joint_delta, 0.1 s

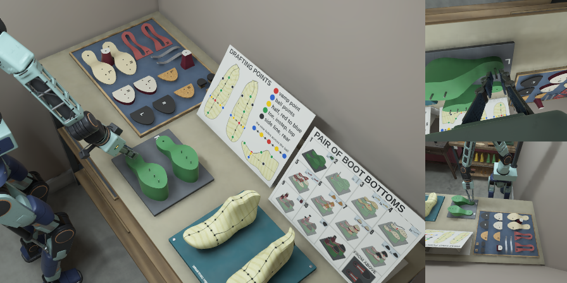R joints 65 32 10 120 54 26 -116, 390 -320 74, 47 8 -88, -17 99 0, 20. Torso joints 412. Base. Camera 8 -1260 1323, 39 50 -77, 79 -61 1

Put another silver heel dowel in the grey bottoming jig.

R499500500500499500501500
